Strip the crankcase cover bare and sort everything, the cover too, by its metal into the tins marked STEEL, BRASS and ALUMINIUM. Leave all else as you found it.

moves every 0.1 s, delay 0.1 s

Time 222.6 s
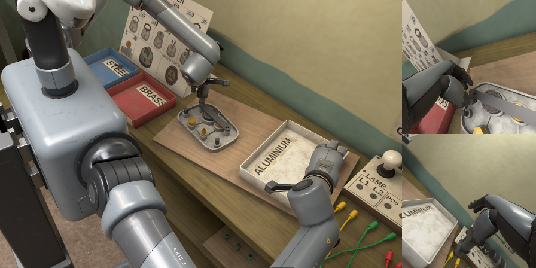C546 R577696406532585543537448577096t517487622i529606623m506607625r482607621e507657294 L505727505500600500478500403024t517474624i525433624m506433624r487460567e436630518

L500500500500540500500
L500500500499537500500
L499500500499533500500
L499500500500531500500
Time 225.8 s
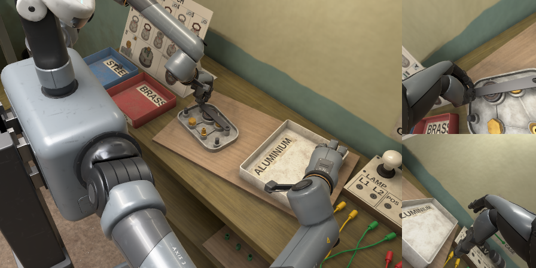C546 R577696406532585542537448577096t517487622i529606623m506607625r482607621e507656294 L505727505500600500465500406009t516467623i525442624m506441624r486457556e432630519

L500499501500449500500
L500500501500447500500
L500501501500447500500e531518489
L500501500500447500500
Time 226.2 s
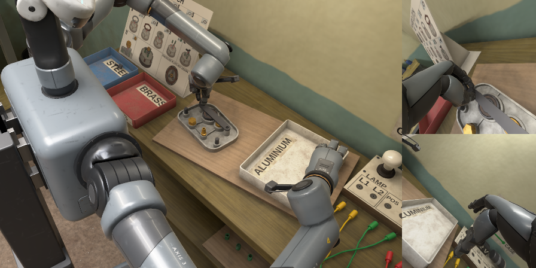C546 R577696406532585542537448577096t517487622i529606623m506607625r482607621e507656294 L505727505500600500542500409009t516467623i525442624m506441624r486457556e446638515

L500500500501447500500
L499500500500447500500
L499500500500447500500
L499500500500447500500
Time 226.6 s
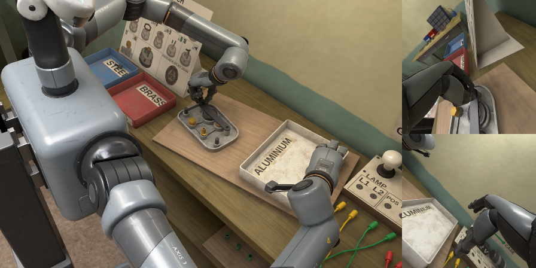C546 R577696406532585542537448577096t517487622i529606623m506607625r482607621e507656294 L505727505500600500595500469009t516466623i525441624m506441624r486457556e452647513

L499500500500449499500
L499500500500457499500
L499499499500467500500
L499498499500481500500
